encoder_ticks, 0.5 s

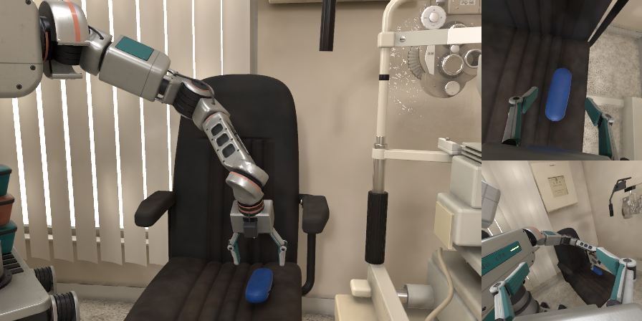R joints 55 35 -30 101 -71 91 -71, 460 -83 679, -34 94 -7, 94 33 -11, 144. L joints 51 53 -78 66 -149 95 123, 469 614 99, -24 34 -91, 75 66 5, 107. Torso joints 272. Camera 1317 -97 558, -78 60 -17, 61 79 0
2677,2450,1709,3202,1235,3086,1242,144,2624,2653,1162,2794,350,3129,3444,107,272

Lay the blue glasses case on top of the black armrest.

2677,2450,1709,3203,1235,3086,1243,144,2593,2615,1173,2721,360,3076,3444,104,272
